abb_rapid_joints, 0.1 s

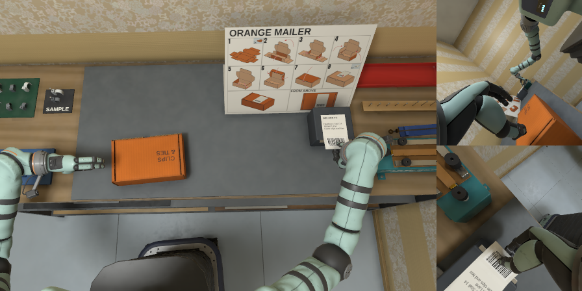R joints 18 49 25 84 91 -131 -145, 453 -585 890, 74 -5 -67, -67 5 -74, 0, tips 13 32 104, 17 43 105, 4 43 104. L joints 26 36 -7 101 135 -88 -41, 441 131 952, 7 -64 -76, 4 77 -64, 48, tips 12 -9 104, 18 -69 105, 3 -70 105. Torso joints 247. Base. Camera 222 -198 1808, 28 -2 -96, -9 -100 0
T_ROB_R: MoveAbsJ [18.4,49.2,25.0,84.2,91.3,-131.1,-144.6], vmax, fine, tool0;
T_ROB_R: g_MoveTo 0.0;
T_ROB_R: Set_thumb [12.6,32.1,103.8];
T_ROB_R: Set_index [16.9,42.8,104.9];
T_ROB_R: Set_middle [3.5,43.4,104.2];
T_ROB_L: MoveAbsJ [26.3,35.9,-7.5,101.1,134.9,-88.3,-40.9], vmax, fine, tool0;
T_ROB_L: g_MoveTo 47.8;
T_ROB_L: Set_thumb [12.4,-8.9,104.4];
T_ROB_L: Set_index [17.9,-69.2,105.2];
T_ROB_L: Set_middle [3.4,-69.5,105.1];
Set_torso [246.8];
Set_base [0.0,0.0,0.0];

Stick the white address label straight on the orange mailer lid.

T_ROB_R: MoveAbsJ [19.1,51.5,24.3,84.9,95.2,-133.5,-141.4], vmax, fine, tool0;
T_ROB_R: Set_thumb [13.6,40.9,100.7];
T_ROB_R: Set_index [17.2,38.6,103.0];
T_ROB_R: Set_middle [3.6,42.0,103.6];
T_ROB_L: MoveAbsJ [26.2,35.9,-7.4,101.2,134.9,-88.3,-40.9], vmax, fine, tool0;
T_ROB_L: g_MoveTo 47.7;
T_ROB_L: Set_thumb [12.4,-8.7,104.7];
T_ROB_L: Set_index [18.0,-69.3,105.2];
T_ROB_L: Set_middle [3.3,-69.3,105.0];
Set_base [0.1,0.1,0.0];
